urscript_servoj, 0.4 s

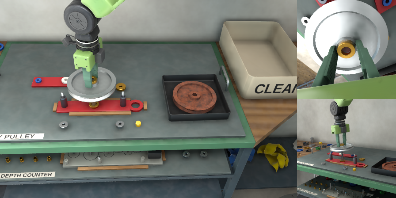R joints -6 49 86 0 45 0, 966 93 127, 0 0 -100, 10 -99 0, 38. Torso joints 658. Camera 567 758 775, 21 -70 -68, -94 -33 4
servoj([-0.1016, 0.8490, 1.4991, 0.0041, 0.7893, -0.0035])
rq_move(161)
set_torso([0.658])

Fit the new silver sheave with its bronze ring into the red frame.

servoj([-0.1023, 0.8678, 1.5057, 0.0040, 0.7634, -0.0028])
rq_move(255)
